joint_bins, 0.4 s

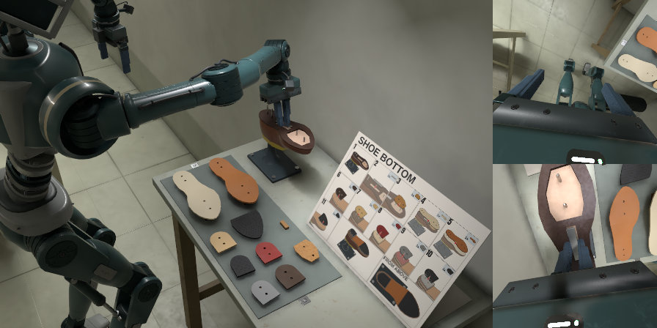R joints 98 27 -112 53 -84 87 -53, 603 -301 190, -5 -23 -97, -98 21 0, 13. L joints 152 29 -134 125 134 -63 64, 328 130 316, 0 0 -100, 0 -100 0, 110. Torso joints 401. Base. Camera -353 -1172 1077, 53 57 -63, 73 -68 0

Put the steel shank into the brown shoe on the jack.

127 128 128 128 128 127 128 18 128 128 128 128 128 128 128 255 128 128 128 128
